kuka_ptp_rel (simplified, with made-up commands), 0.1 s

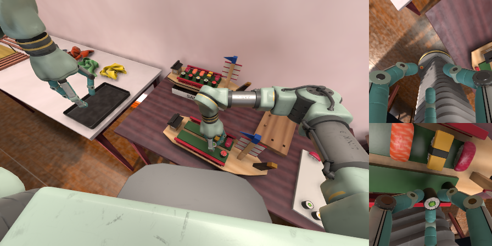R joints 80 17 -98 105 -132 119 -3, 387 -78 123, -19 -24 -95, -59 -75 31, 25, tips 0 -20 146, 18 10 146, -18 10 146. L joints 117 73 -95 118 -121 131 -25, 372 386 358, 0 -1 -100, 92 -40 0, 46, tips 0 31 146, 27 -16 147, -27 -16 147. Torso joints 435. Base. Camera 99 13 661, 58 8 -81, 14 -99 0

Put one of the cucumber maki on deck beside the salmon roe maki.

R: PTP_REL {A1 -0.20, A2 -0.03, A3 -0.11, A4 -0.18, A5 -0.14, A6 -0.18, A7 -0.02}
R: GRIP(10.2)
L: GRIP(46.2)
